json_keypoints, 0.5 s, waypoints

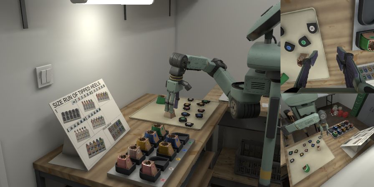R 567 51 967, 12 -1 -99, 17 99 1, 57. Base. Camera 82 1337 1451, 44 -85 -29, -89 -46 -2
{"arm": {"points": [553.2, 52.3, 1086.7, 560.9, 12.5, 967.3, 573.6, 88.7, 967.7]}, "base": [0.0, 0.0, 0.000]}

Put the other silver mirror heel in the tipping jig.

{"arm": {"points": [597.5, -73.0, 1064.4, 609.4, -116.0, 946.6, 628.9, -42.0, 946.4]}, "base": [0.1, 0.0, 0.000]}
